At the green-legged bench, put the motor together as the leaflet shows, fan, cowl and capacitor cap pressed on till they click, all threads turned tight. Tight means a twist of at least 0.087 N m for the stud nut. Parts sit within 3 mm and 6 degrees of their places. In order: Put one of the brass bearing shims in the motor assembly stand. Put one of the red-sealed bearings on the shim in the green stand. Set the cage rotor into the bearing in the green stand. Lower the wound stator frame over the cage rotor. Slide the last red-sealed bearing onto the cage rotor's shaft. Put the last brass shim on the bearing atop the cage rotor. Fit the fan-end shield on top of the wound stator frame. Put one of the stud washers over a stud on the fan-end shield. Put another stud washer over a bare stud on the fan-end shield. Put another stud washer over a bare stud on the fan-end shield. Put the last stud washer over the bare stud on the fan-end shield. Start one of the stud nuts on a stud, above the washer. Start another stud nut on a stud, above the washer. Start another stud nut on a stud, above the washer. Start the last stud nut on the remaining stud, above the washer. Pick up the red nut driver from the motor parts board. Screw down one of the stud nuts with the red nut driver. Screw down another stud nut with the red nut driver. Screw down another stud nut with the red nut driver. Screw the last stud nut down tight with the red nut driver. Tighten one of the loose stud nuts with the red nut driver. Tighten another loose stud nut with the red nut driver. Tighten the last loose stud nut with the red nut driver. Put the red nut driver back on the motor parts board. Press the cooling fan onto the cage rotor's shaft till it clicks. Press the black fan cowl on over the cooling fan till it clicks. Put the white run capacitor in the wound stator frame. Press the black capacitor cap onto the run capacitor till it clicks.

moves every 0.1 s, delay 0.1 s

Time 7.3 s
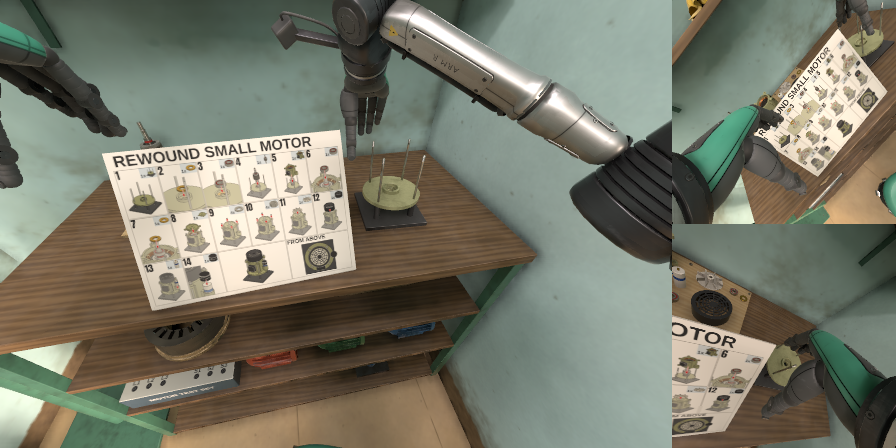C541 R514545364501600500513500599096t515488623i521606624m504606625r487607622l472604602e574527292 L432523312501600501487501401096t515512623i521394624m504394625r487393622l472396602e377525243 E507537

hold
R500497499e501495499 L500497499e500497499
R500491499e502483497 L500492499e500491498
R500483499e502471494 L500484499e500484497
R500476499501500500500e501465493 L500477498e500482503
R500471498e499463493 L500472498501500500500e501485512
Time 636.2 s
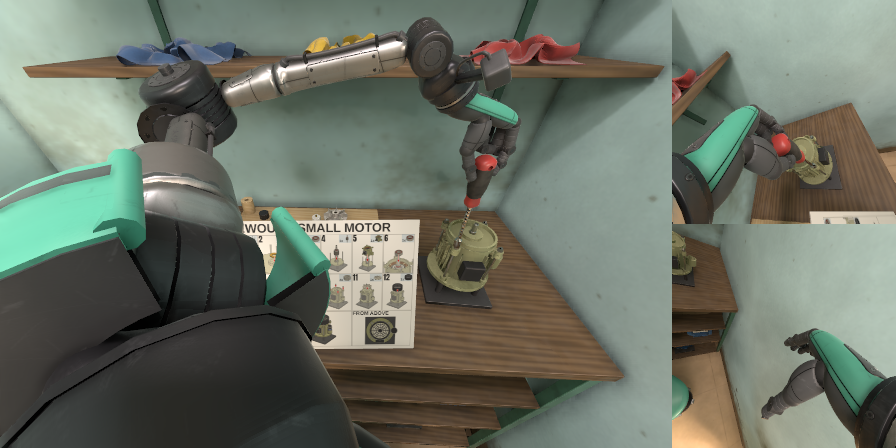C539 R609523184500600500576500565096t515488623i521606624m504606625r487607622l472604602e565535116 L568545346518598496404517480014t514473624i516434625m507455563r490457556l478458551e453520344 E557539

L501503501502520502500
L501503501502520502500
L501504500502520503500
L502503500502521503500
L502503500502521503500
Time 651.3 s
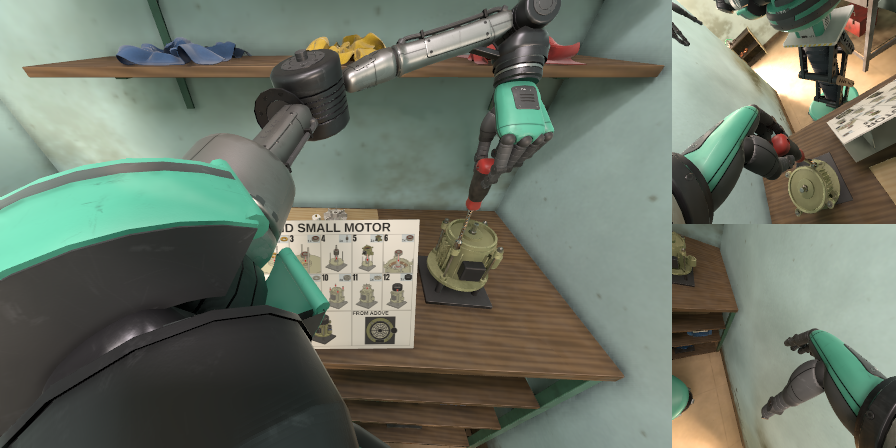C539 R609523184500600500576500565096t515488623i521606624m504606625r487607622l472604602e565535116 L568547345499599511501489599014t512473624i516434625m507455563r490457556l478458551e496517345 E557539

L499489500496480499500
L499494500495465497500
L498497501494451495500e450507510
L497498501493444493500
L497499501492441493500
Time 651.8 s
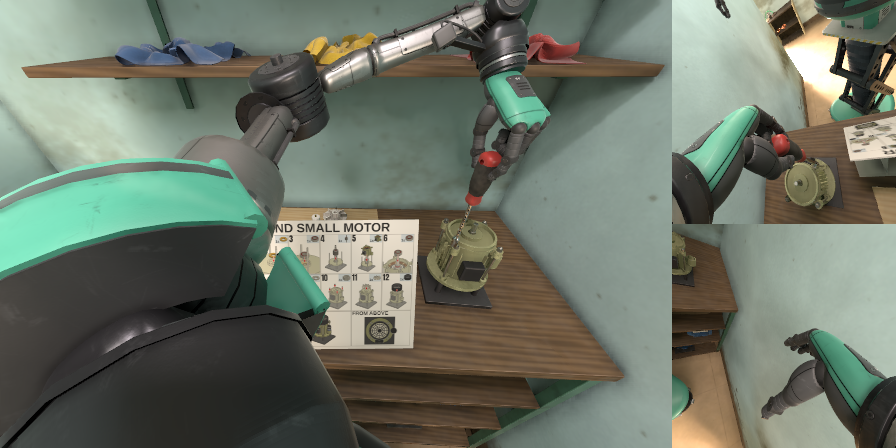C539 R609523184500600500576500565096t515488623i521606624m504606625r487607622l472604602e565535116 L568544345499600503458497591014t512473624i516433625m507455563r490457556l478458551e485518347 E557539

L497500500492440493500
L499499499492441493500
L499499499493444492500e456507492
L499499499493446493500
L498499499493447493500
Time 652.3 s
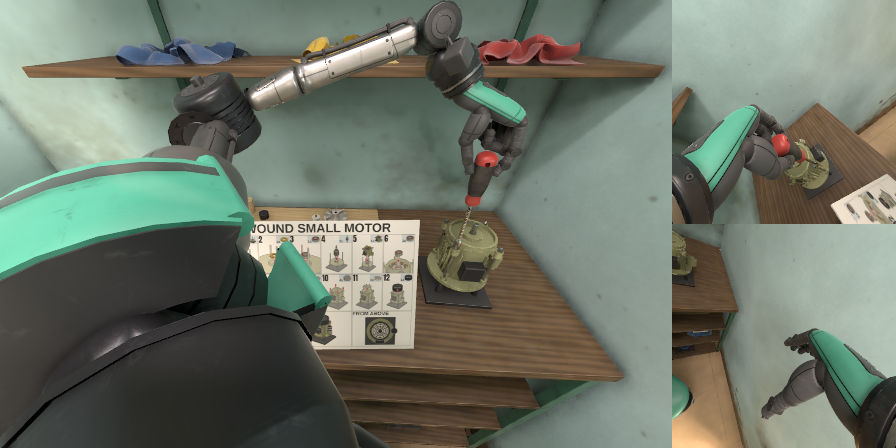C539 R609523184500600500576500565096t515488623i521606624m504606625r487607622l472604602e565535116 L567544346512599495401512511014t512473624i516433625m507455563r490457556l478458551e459523346 E557539

L499499499493447493500t507463484
L499499499494446494500
L500499499495453495500
L500498500498473496500
L500499500500490499500
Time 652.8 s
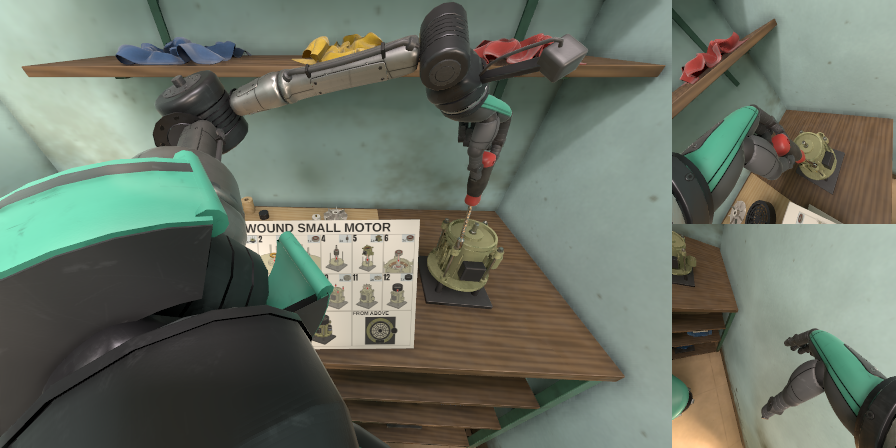C539 R609523184500600500576500565096t515488623i521606624m504606625r487607622l472604602e565535116 L567543345526597499432518429014t513473624i516433625m507455563r490457556l478458551e456523346 E557539

hold
hold
hold
L500498500501500501500
hold
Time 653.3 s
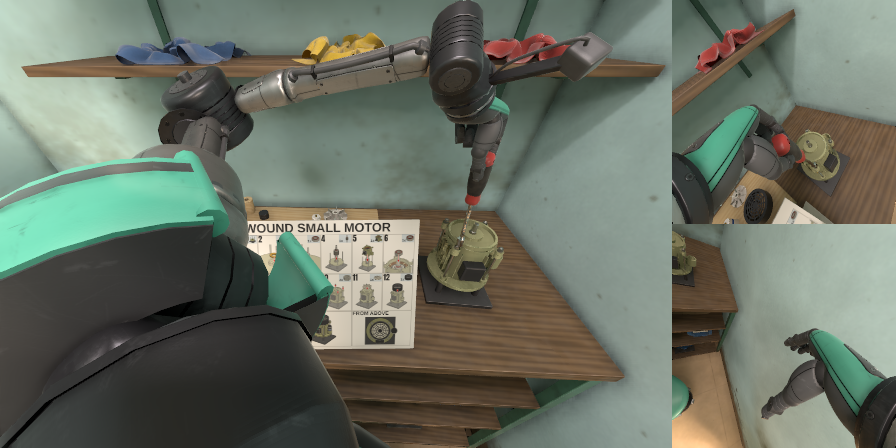C539 R609523184500600500576500565096t515488623i521606624m504606625r487607622l472604602e565535116 L567543345527596501439518423014t513473624i516433625m507455563r490457556l478458551e458522346 E557539

L500499500500500501500
hold
L499500500
hold
hold
L500501500500501500500
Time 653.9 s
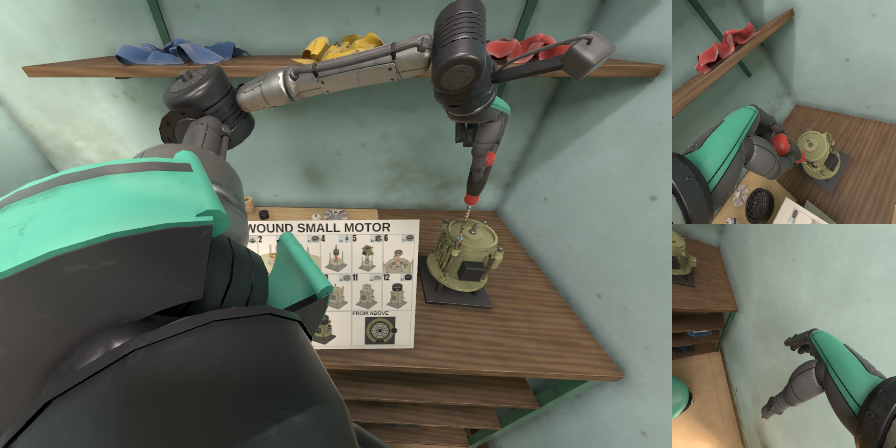C539 R609523184500600500576500565096t515488623i521606624m504606625r487607622l472604602e565535116 L567543345525597502439518423014t513473624i516433625m507455563r490457556l478458551e458521346 E557539

L500504500501507500500
L500508501502513500500
L500508501502516501500
L500506501502516501500
L501505501502517502500
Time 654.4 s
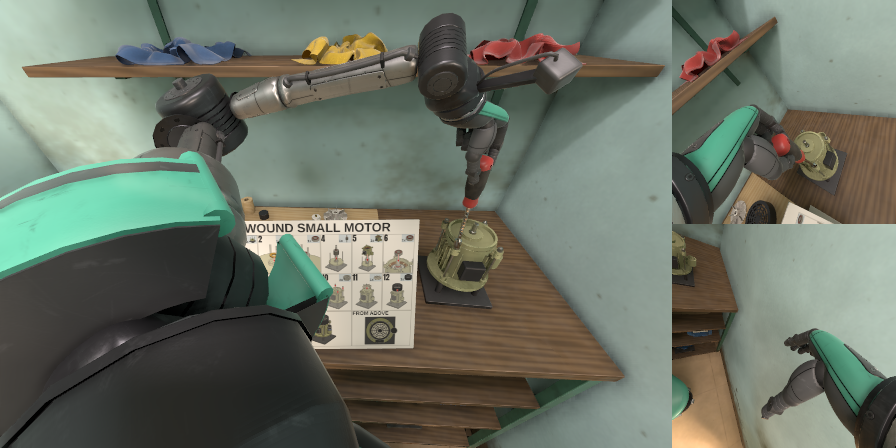C539 R609523184500600500576500565096t515488623i521606624m504606625r487607622l472604602e565535116 L567545346525597500426519435014t513473624i516433625m507455563r490457556l478458551e455524346 E557539

L502504501502517502500
L502503501502517502500
L502503501502516502500
L501502501502516502500
L500502501502516502500
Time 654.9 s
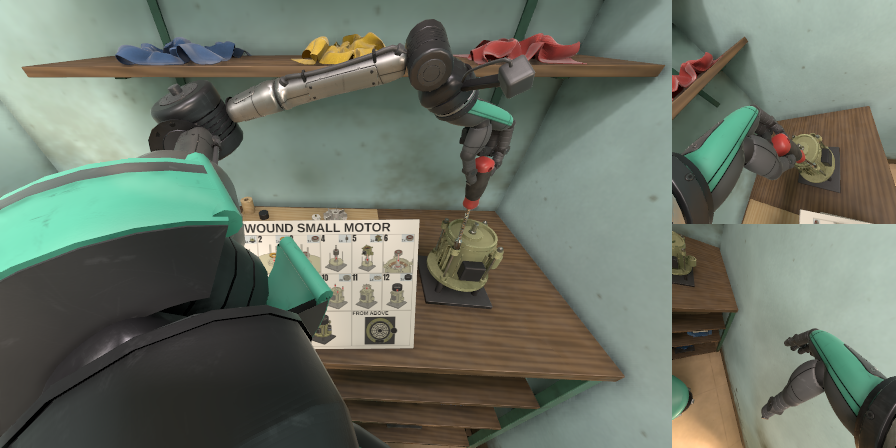C539 R609523184500600500576500565096t515488623i521606624m504606625r487607622l472604602e565535116 L567546346521598498410519460014t514473624i516433625m507455563r490457556l478458551e453526345 E557539

L500503500502517502500
L501503500502517502500
L502503501501517502500
L501503501501517502500
L501504501502517502500
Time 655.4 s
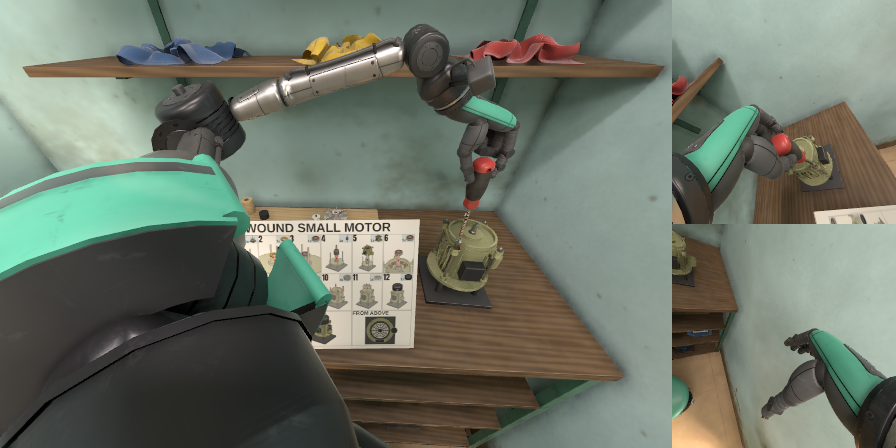C539 R609523184500600500576500565096t515488623i521606624m504606625r487607622l472604602e565535116 L568546346518598496403517485014t516474624i515434625m507455563r490457556l478458551e454526346 E557539

L501504500502517502500
L501504500502517503500
L501503501502517503500
L501504501502517503500
L501504501502517502500t501463484
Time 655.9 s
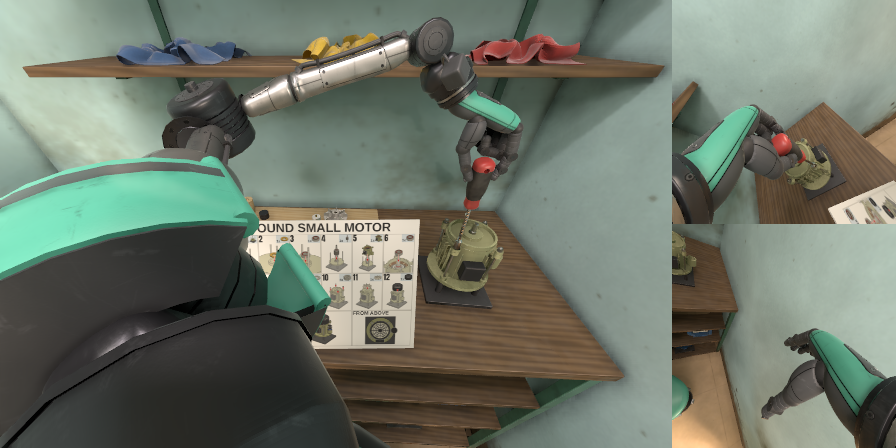C539 R609523184500600500576500565096t515488623i521606624m504606625r487607622l472604602e565535116 L568546346513599496403514517014t517474624i515434625m507455563r490457556l478458551e458525347 E557539

L501504500502517502500
L501504500502517503500
L501504500502517503500
L501503500502516503500
L501503501501512502500t500463484
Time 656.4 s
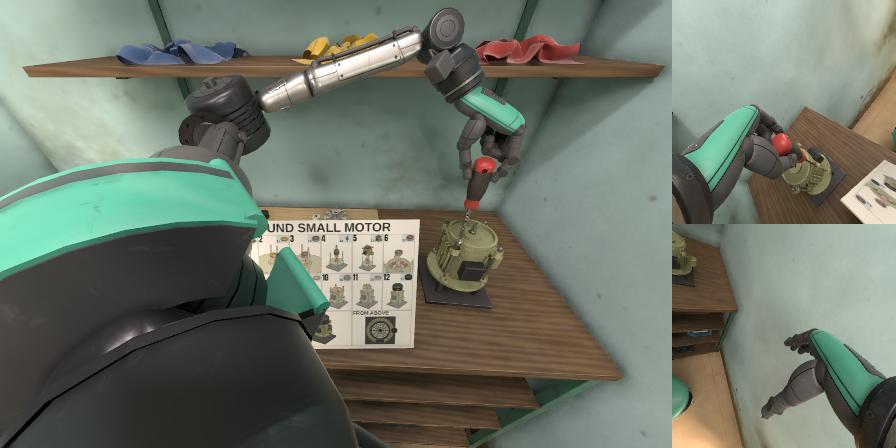C539 R609523184500600500576500565096t515488623i521606624m504606625r487607622l472604602e565535116 L568546346509599496411510545014t517474624i515434625m507455563r490457556l478458551e464524348 E557539

L500504500501509502500
L499504500501507502500
L500503500501506501500
L501503501501506501500t500463484i507538481
L501504501501506502500
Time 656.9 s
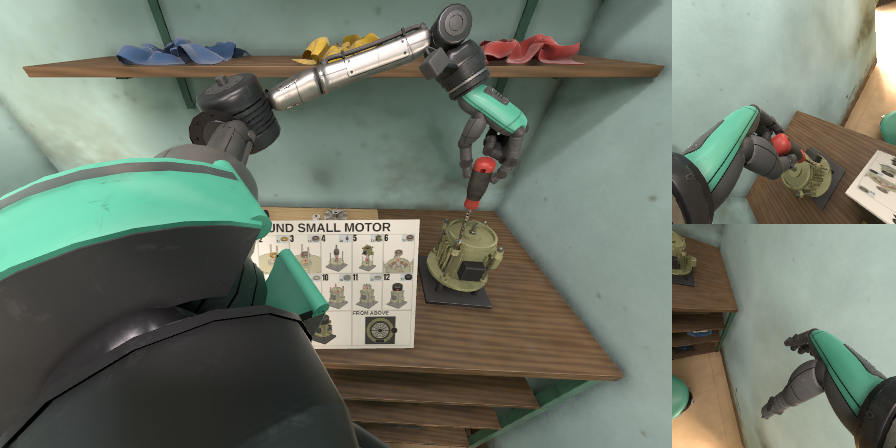C539 R609523184500600500576500565096t515488623i521606624m504606625r487607622l472604602e565535116 L568546346508600497418508556014t516474624i515434625m507455563r490457556l478458551e468524348 E557539

L500504501501510502500
L500503500501514502500
L501503500502516503500
L501503500502517503500
L501504500502517503500t500463484
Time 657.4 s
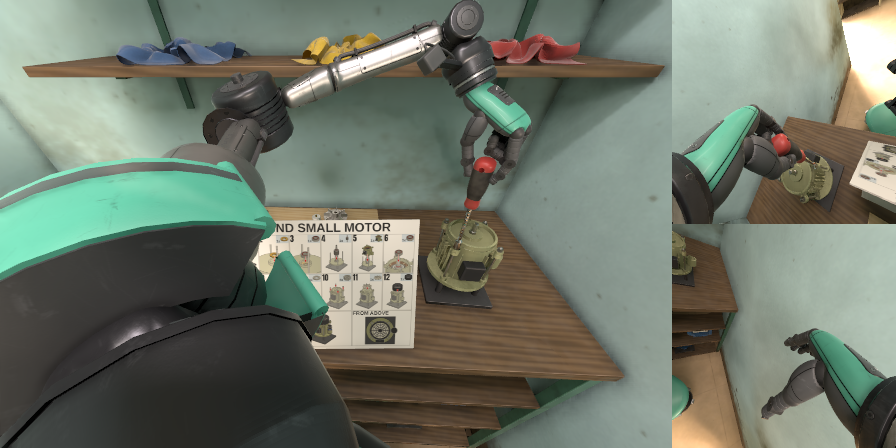C539 R609523184500600500576500565096t515488623i521606624m504606625r487607622l472604602e565535116 L568546346505600499431504573014t515473624i515434625m507455563r490457556l478458551e473523349 E557539

L500504500502517503500
L500503500502513502500
L500503501502509502500
L500500501500497500500
L500500501499495500500
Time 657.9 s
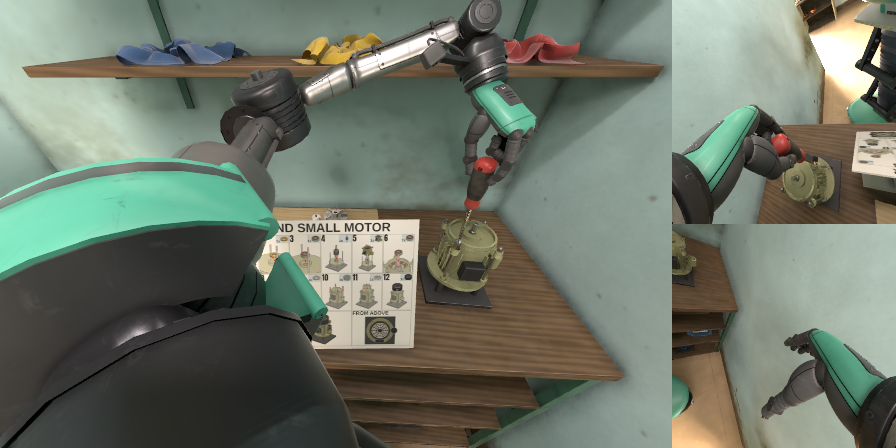C539 R609523184500600500576500565096t515488623i521606624m504606625r487607622l472604602e565535116 L568546346503600501448500585014t515474624i515433625m507455563r490457556l478458551e480522348 E557539

Lt499463484
hold
hold
hold
hold
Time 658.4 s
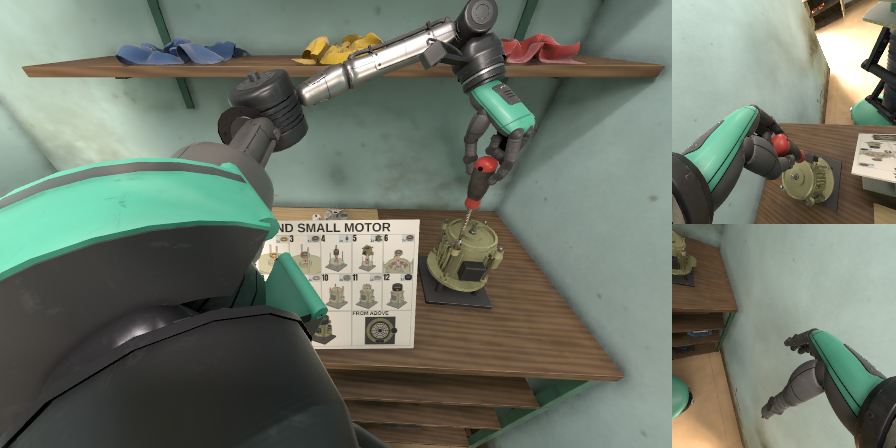C539 R609523184500600500576500565096t515488623i521606624m504606625r487607622l472604602e565535116 L568546346503600500443501582014t513473624i515433625m507455563r490457556l478458551e479523348 E557539

hold
hold
hold
hold
hold
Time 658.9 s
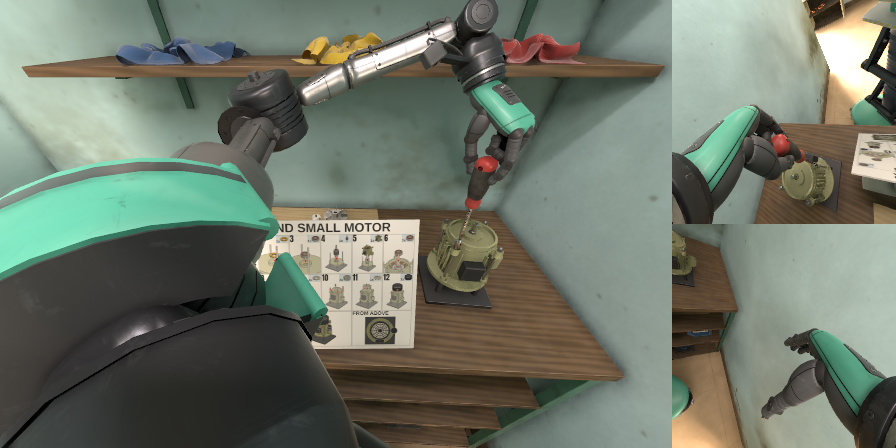C539 R609523184500600500576500565096t515488623i521606624m504606625r487607622l472604602e565535116 L568546346503600500444501583014t511473624i515433625m507455563r490457556l478458551e479523348 E557539

hold
hold
hold
hold
hold
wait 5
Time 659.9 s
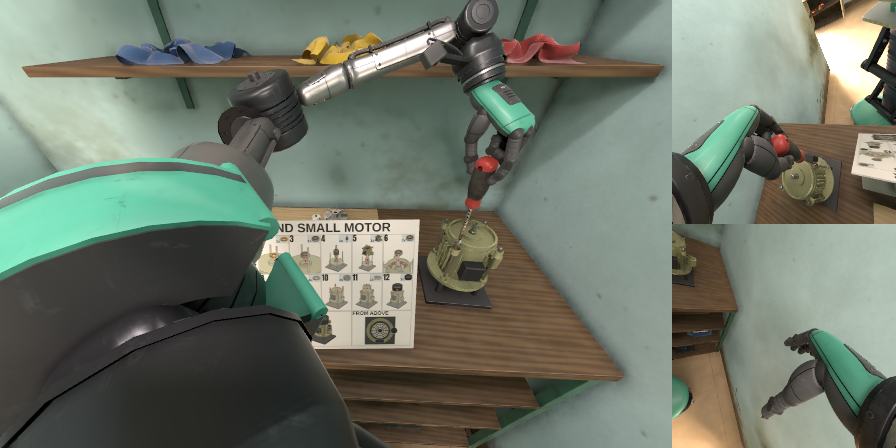C539 R609523184500600500576500565096t515488623i521606624m504606625r487607622l472604602e565535116 L568546346503600500444501583014t511473624i515433625m507455563r490457556l478458551e479523348 E557539

hold
Lt504464485
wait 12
Lt505463484
hold
hold
hold
hold
hold
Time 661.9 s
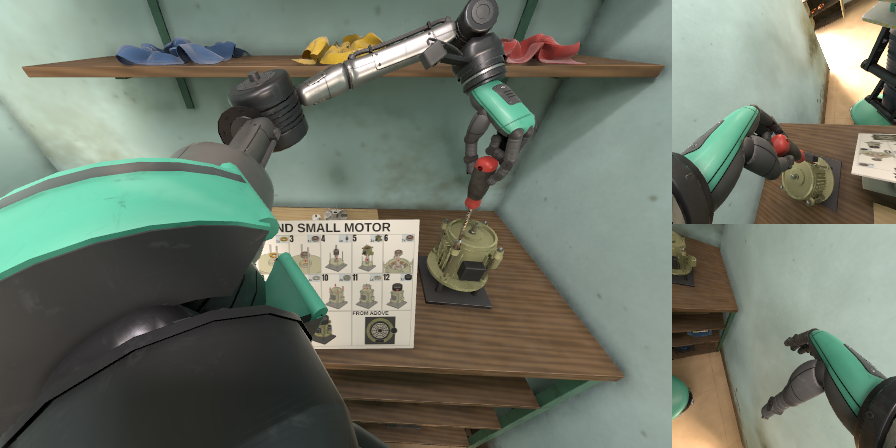C539 R609523184500600500576500565096t515488623i521606624m504606625r487607622l472604602e565535116 L568546346503600500444501583014t511473624i515434625m507455563r490457556l478458551e479523348 E557539

hold
hold
hold
hold
hold
hold
Lt506463484
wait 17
L500500500499494499500
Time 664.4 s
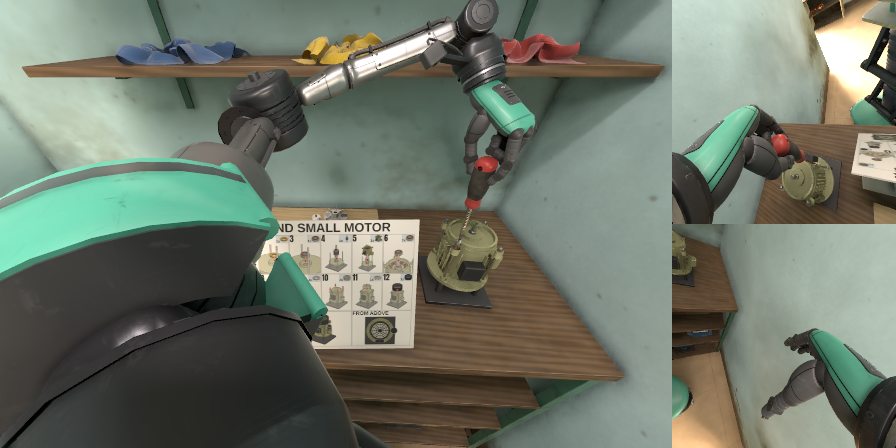C539 R609523184500600500576500565096t515488623i521606624m504606625r487607622l472604602e565535116 L568546346503600500444501583014t512473624i515434625m507455563r490457556l478458551e479523348 E557539

L499501500498489499500
L499501500498487498500
L499500500498488498500t508463485
L500499500499492499500
L500498500
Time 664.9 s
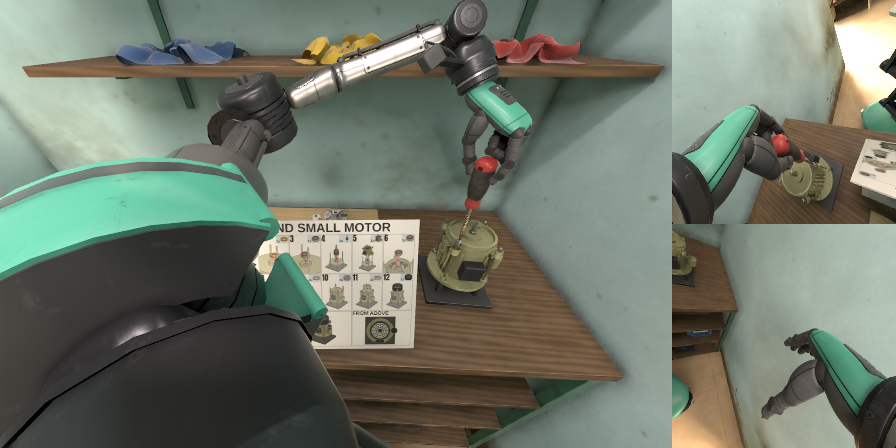C539 R609523184500600500576500565096t515488623i521606624m504606625r487607622l472604602e565535116 L568546346505600499433504574014t510473624i516434625m507455563r490457556l478458551e474524349 E557539

L500496500
L500493499
L499491499
L498491498
L498492499t509462484i506537482
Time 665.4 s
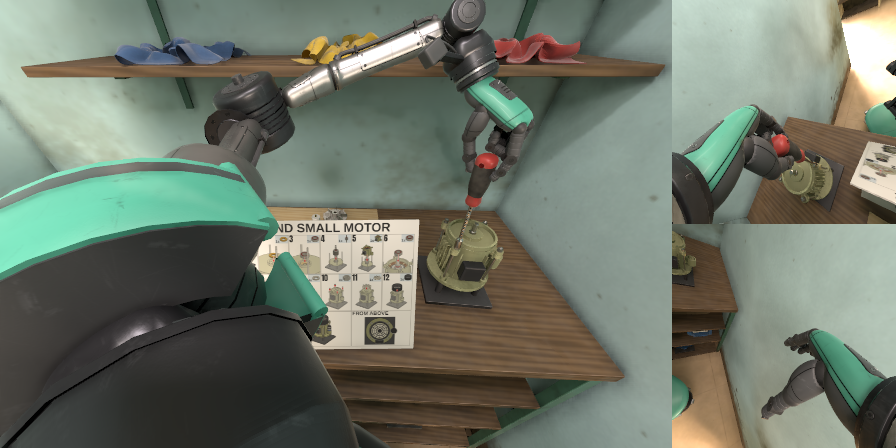C539 R609523184500600500576500565096t515488623i521606624m504606625r487607622l472604602e565535116 L567544346505600498429505571014t511474624i516434625m507455563r490457556l478458551e474523348 E557539

L499493499
L500496500
hold
hold
hold
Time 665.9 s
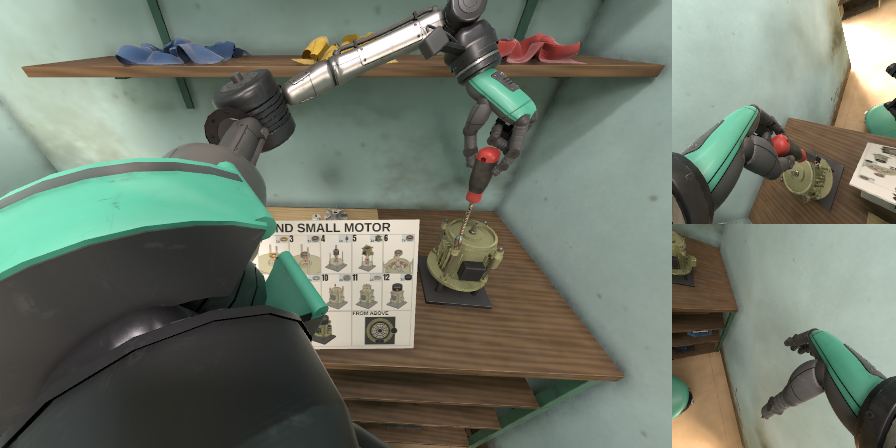C539 R609523184500600500576500565096t515488623i521606624m504606625r487607622l472604602e565535116 L567542345505600498429505571014t512474624i516434625m507455563r490457556l478458551e474523348 E557539

Le498494499
Le497489498
Le496486497
Le496486497
Le495485496
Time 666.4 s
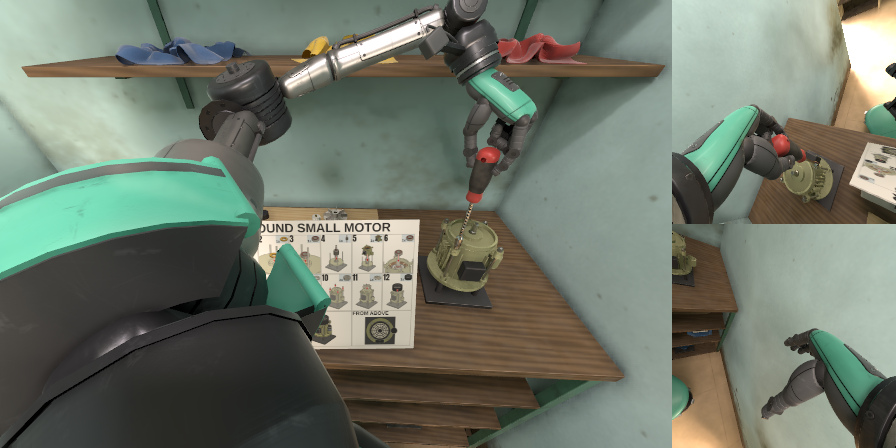C539 R609523184500600500576500565096t515488623i521606624m504606625r487607622l472604602e565535116 L567542345505600498429505571014t512474624i516434625m507455563r490457556l478458551e473519348 E557539

Le497485496
Le497486496
hold
hold
hold
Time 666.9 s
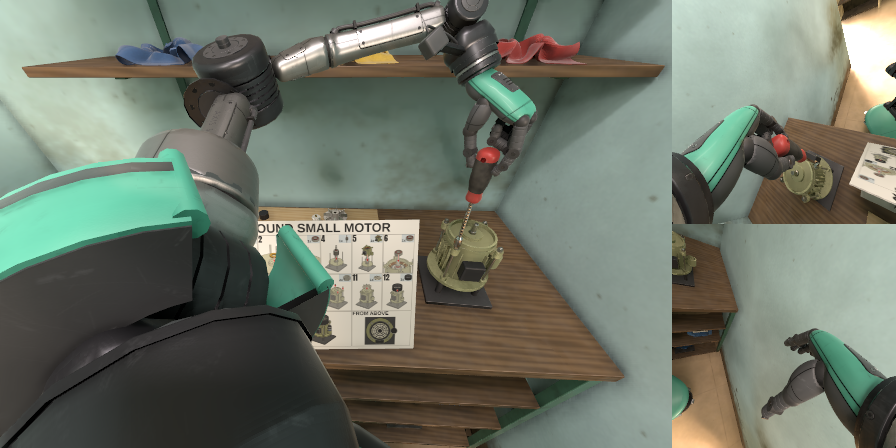C539 R609523184500600500576500565096t515488623i521606624m504606625r487607622l472604602e565535116 L567542345505600499429505571014t512474624i516434625m507455563r490457556l478458551e472513346 E557539

hold
L500493501500499500500
L500487502500497500500
L502483504499492500500e500491497
L504485507499487501500
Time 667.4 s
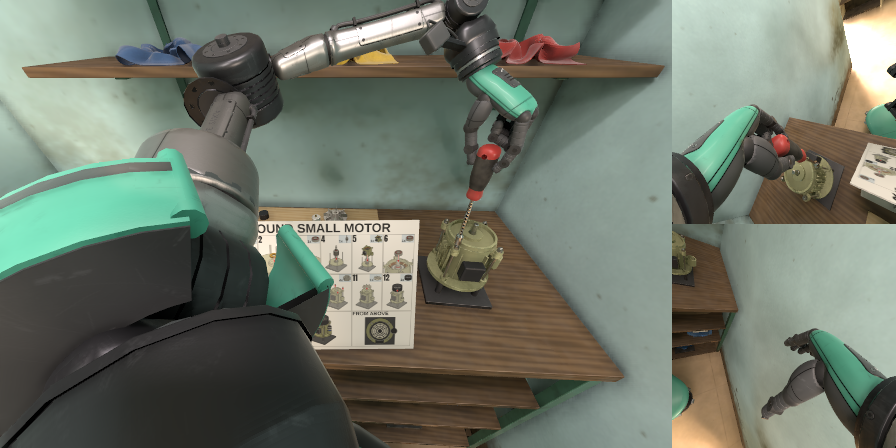C539 R609523184500600500576500565096t515488623i521606624m504606625r487607622l472604602e565535115 L567540346505600499428505569014t512474624i516434625m507455563r490457556l478458551e472512346 E557539

L504490508499483500500
L504496508499482500500
L503499507498481500500
L503500506498481500500
L502500505499481500500
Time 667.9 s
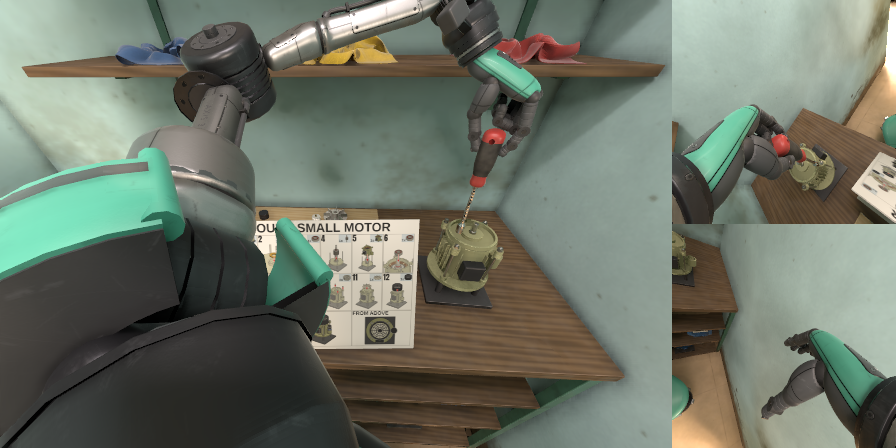C539 R609523184500600500576500565096t515488623i521606624m504606625r487607622l472604602e565535116 L569536349505600497413506550014t512474624i516434625m507455563r490457556l478458551e469510345 E557539

L502500504499481500500
L502500504499481499500e489498498
L502501504499482499500t508462483i506536482
L501500504499482499500
L501501504499481499500
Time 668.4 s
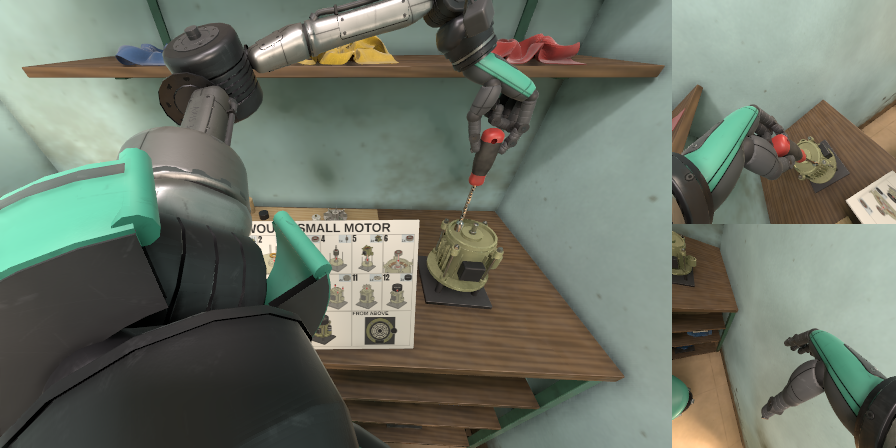C539 R609523184500600500576500565096t515488623i521606624m504606625r487607622l472604602e565535116 L570536352506600496402507518014t513474624i516434625m507455563r490457556l478458551e464510344 E557539

L501500504499481499500
L502500504499481499500
L502500504499481499500
L502500503499481499500
L501500503499481499500
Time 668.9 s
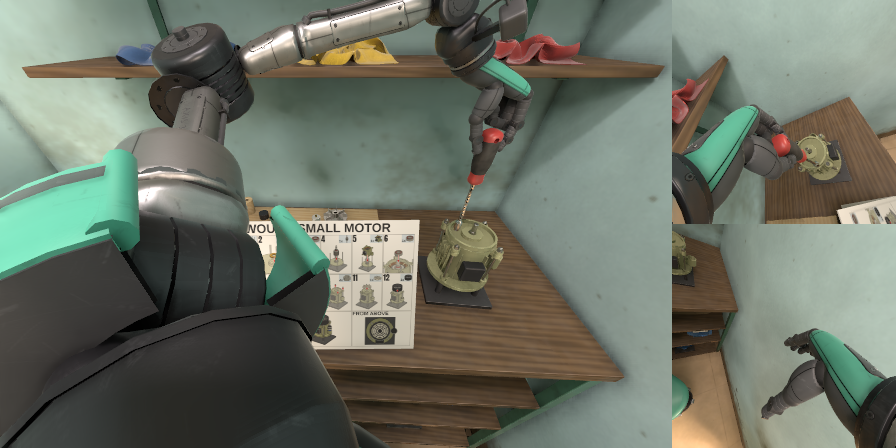C539 R609523184500600500576500565096t515488623i521606624m504606625r487607622l472604602e565535116 L571537354509599496402509485014t515474624i515434625m507455563r490457556l478458551e461510344 E557539

L501500503499481499500
L501500503499481499500
L501501503499481499500e503499500
L502501504500482498500
L502501504500482498500e506500501
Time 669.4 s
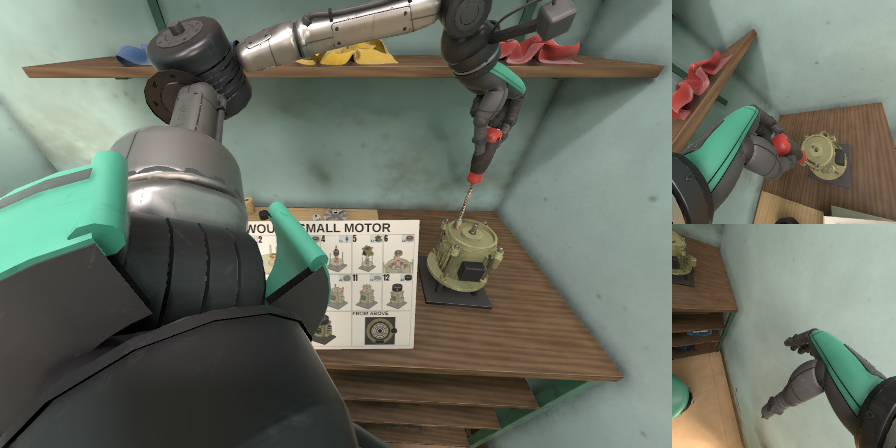C539 R609523184500600500576500565096t515488623i521606624m504606625r487607622l472604602e565535116 L572537356513599497414510450014t515474624i515434625m507455563r490457556l478458551e461509343 E557539

L502500503500481498500
L501500503499481499500
L501500503499481499500t505462484i507537482
L501500504500481499500
L502501503500481498500
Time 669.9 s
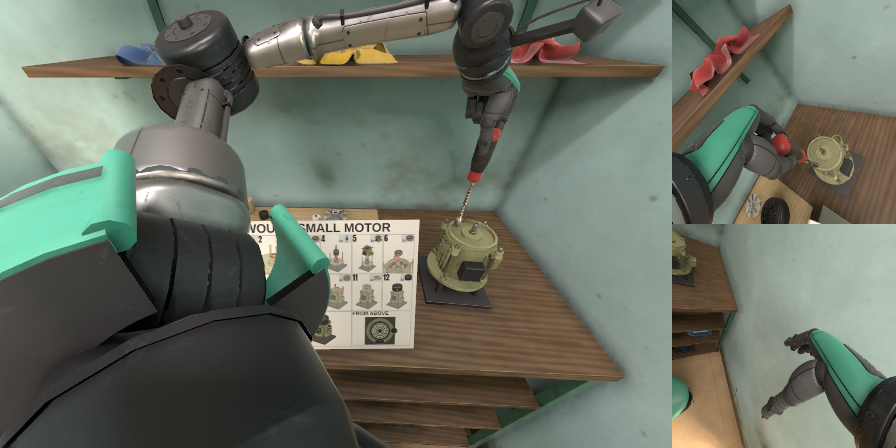C539 R609523184500600500576500565096t515488623i521606624m504606625r487607622l472604602e565535116 L573537357516599500432511427014t515474624i515434625m507455563r490457556l478458551e464507343 E557539

L502501503500481498500
L501501503500481498500
L501500504501481499500e515486495
L502500503501482499500t504462484
L502499503501481499500
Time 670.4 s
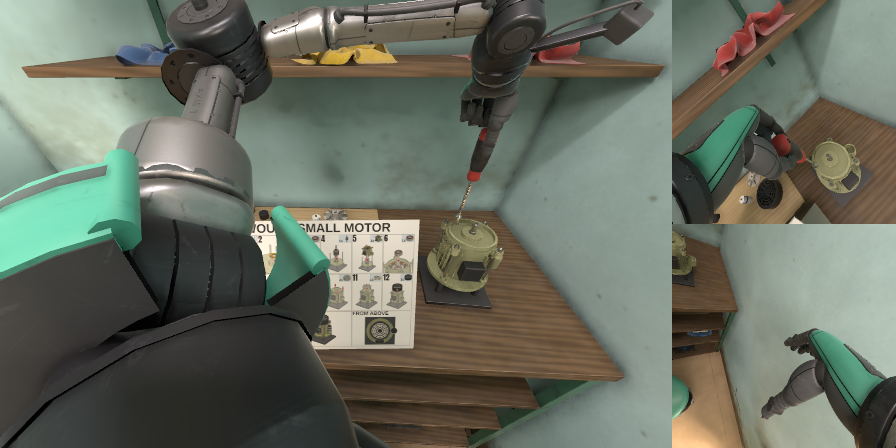C539 R609523184500600500576500565096t515488623i521606624m504606625r487607622l472604602e565535116 L574538359518598505461512409014t515474624i515434625m507455563r490457556l478458551e471502342 E557539

L502501503500481498500
L502500503501481498500
L501500503501482499500
L501500503501482499500e520489492
L502501503501481499500
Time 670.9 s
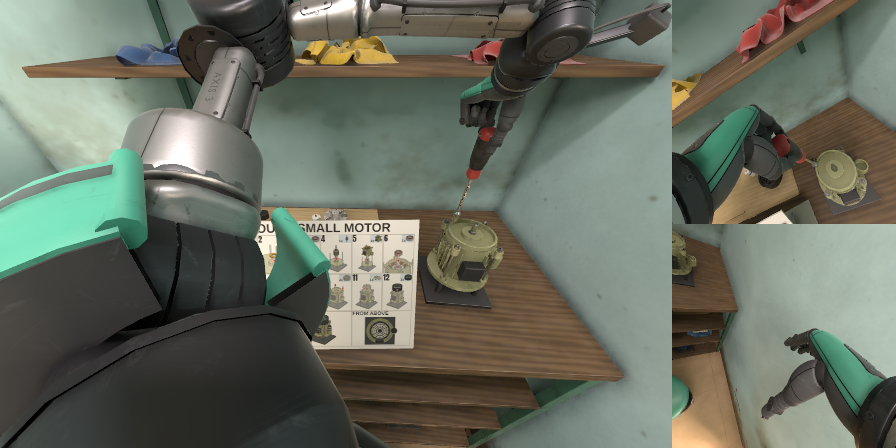C539 R609523184500600500576500565096t515488623i521606624m504606625r487607622l472604602e565535116 L575538361518598513496514401014t514474624i515434625m507455563r490457556l478458551e480498340 E557539

L502501503501481499500
L502501503501481499500
L502502503502481499500
L502503504502481499500
L502504503501482499500t504462484
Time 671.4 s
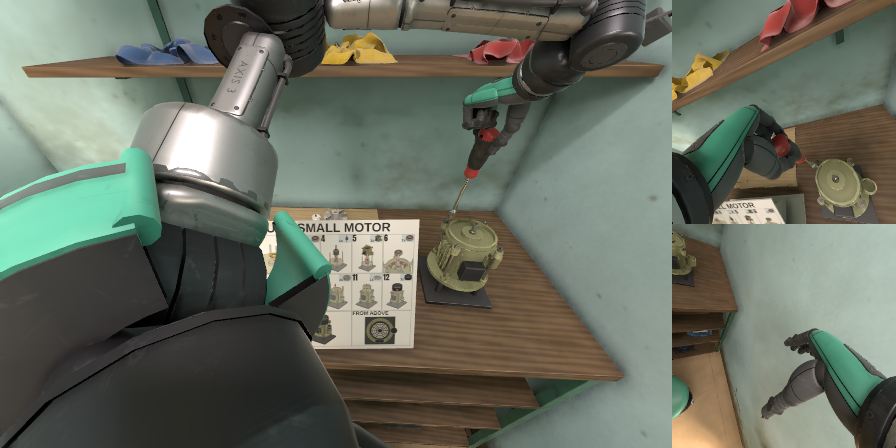C539 R609523184500600500576500565096t515488623i521606624m504606625r487607622l472604602e565535116 L576539363514597520529515406014t514474624i515434625m507455563r490457556l478458551e491494336 E557539

L502505503501484499500
L502505502501487499500
Le509498495
L500500500501498500500
hold
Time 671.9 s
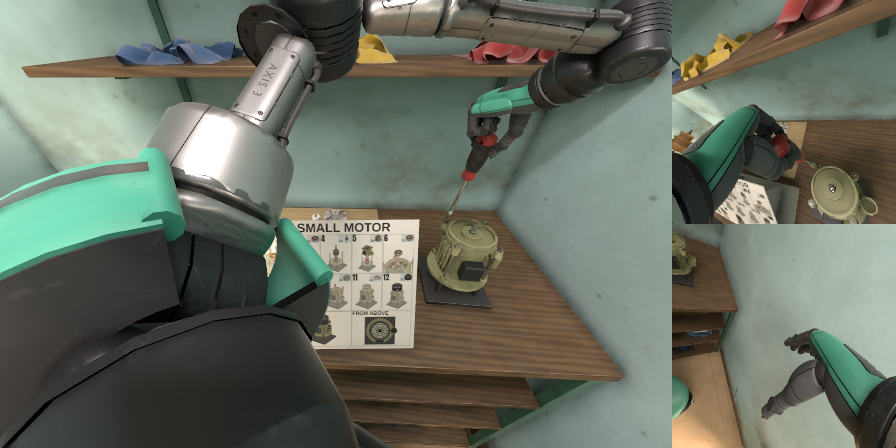C539 R609523184500600500576500565096t515488623i521606624m504606625r487607622l472604602e565535116 L576542365510596524552515416014t512474624i515434625m507455563r490457556l478458551e499495333 E557539

hold
hold
hold
L499502501500500498500
L498504501501501496500
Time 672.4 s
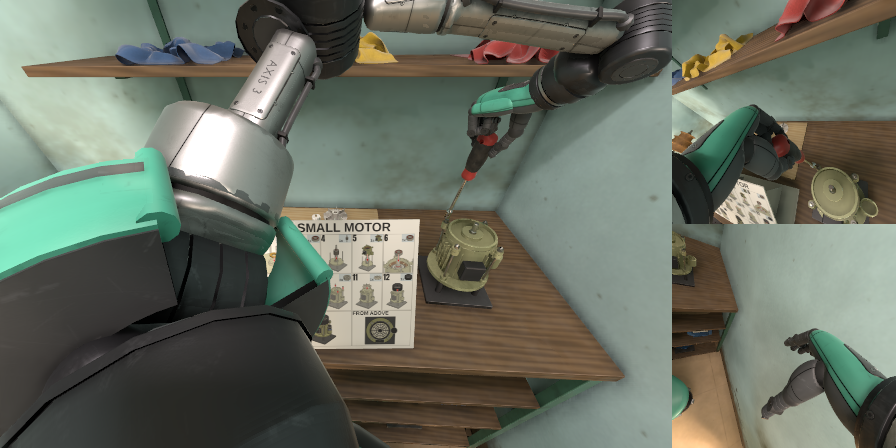C539 R609523184500600500576500565096t515488623i521606624m504606625r487607622l472604602e565535116 L576541365511596525552516416014t512474624i515434625m507455563r490457556l478458551e500494333 E557539

L498504501501501496500
L499502500
hold
L500500500
hold
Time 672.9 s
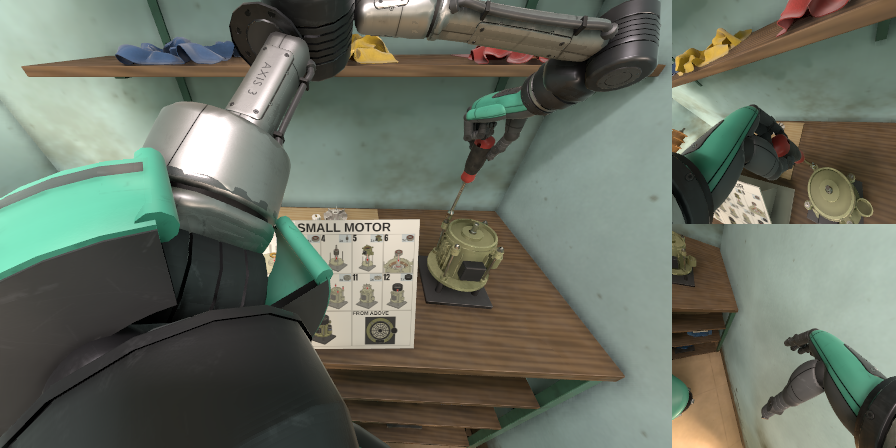C539 R609523184500600500576500565096t515488623i521606624m504606625r487607622l472604602e565535116 L576543365515595526552515416014t512474624i515434625m507455563r490457556l478458551e498495334 E557539

hold
L499500500500501500500
L499502500500506501500
L499504500500513502500
L500504500500516503500
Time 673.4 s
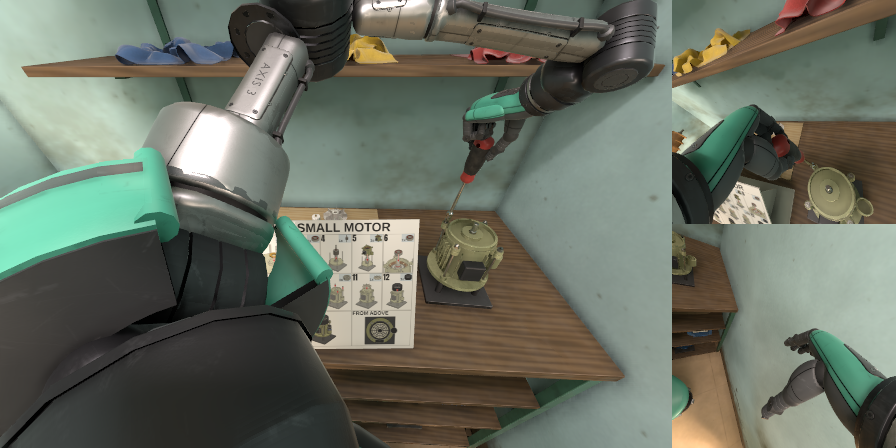C539 R609523184500600500576500565096t515488623i521606624m504606625r487607622l472604602e565535116 L576543365515596526551515415014t512474624i515434625m507455563r490457556l478458551e496495335 E557539

L499503501500517503500
L499503501500517503500
L500503501500517503500
L500503501500517503500
L500503502500517503500
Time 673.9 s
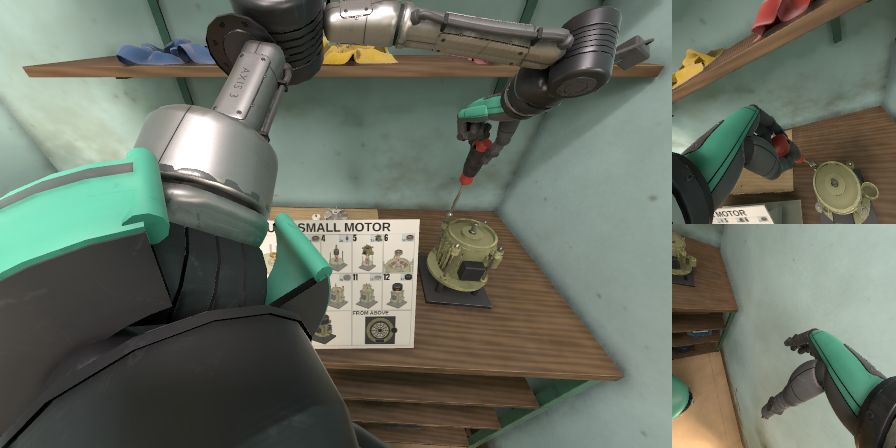C539 R609523184500600500576500565096t515488623i521606624m504606625r487607622l472604602e565535116 L576545366517596521521517404014t512474624i515434625m507455563r490457556l478458551e488497338 E557539

L500503502500517503500
L501503502499516503500
L501503502499511502500
L500503502
hold
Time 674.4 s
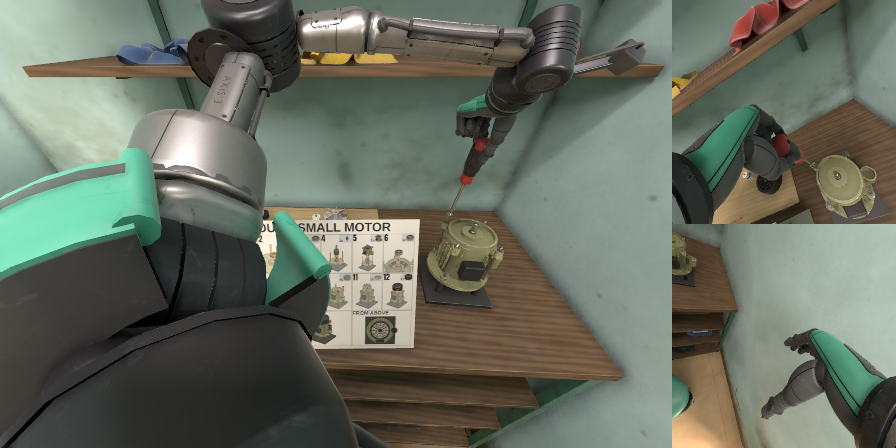C539 R609523184500600500576500565096t515488623i521606624m504606625r487607622l472604602e565535116 L576544366517597517494518402014t512474624i515434625m507455563r490457556l478458551e481500341 E557539

hold
L501503501500501500500
L501503502500507501500
L501504502500514502500
L500503502499518503500
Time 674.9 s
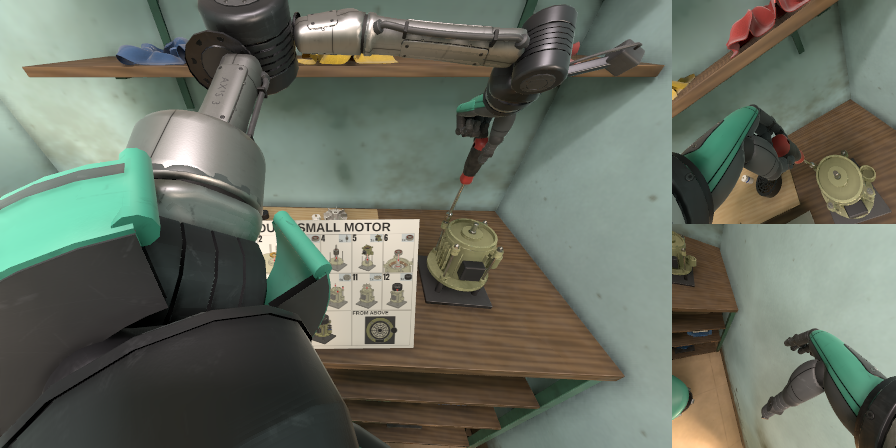C539 R609523184500600500576500565096t515488623i521606624m504606625r487607622l472604602e565535116 L576544366518597516490518402014t512474624i515434625m507455563r490457556l478458551e479500341 E557539

L500503503499519503500
L500503503500519503500
L501504502500519504500
L501504501500519504500
L501504501499519504500
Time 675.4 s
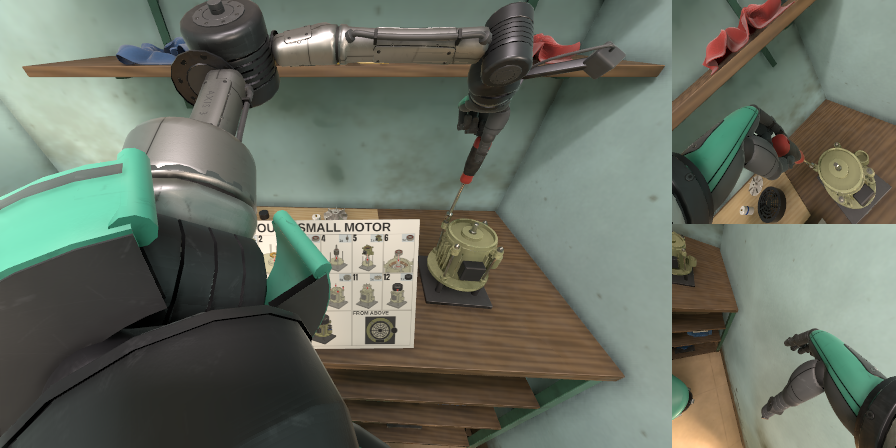C539 R609523184500600500576500565096t515488623i521606624m504606625r487607622l472604602e565535116 L576544366517598511458517411014t512474624i515434625m507455563r490457556l478458551e472505343 E557539

L500504502499519503500
L500503502499520503500
L501504502499520503500
L501504502500519504500
L501503502500519504500
